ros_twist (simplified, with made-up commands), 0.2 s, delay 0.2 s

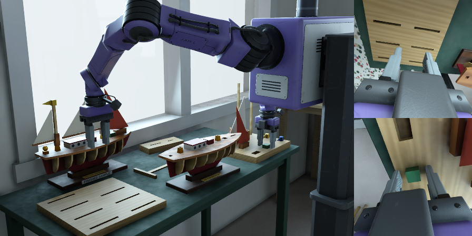R 410 -313 46, 0 0 -100, 99 12 0, 50. L 477 480 212, 0 0 -100, 4 -100 0, 45. Base. Camera -639 1109 598, 74 -63 -24, -66 -75 -2

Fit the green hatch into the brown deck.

right_twist: {linear: {x: 0.000, y: 0.000, z: 0.000}, angular: {x: 0.00, y: 0.00, z: 0.00}}
right_gripper: {position: 0.010}
left_twist: {linear: {x: 0.000, y: 0.000, z: 0.000}, angular: {x: 0.00, y: 0.00, z: 0.00}}
left_gripper: {position: 0.045}
cmd_vel: {linear: {x: 0.000, y: 0.000}, angular: {z: 0.00}}
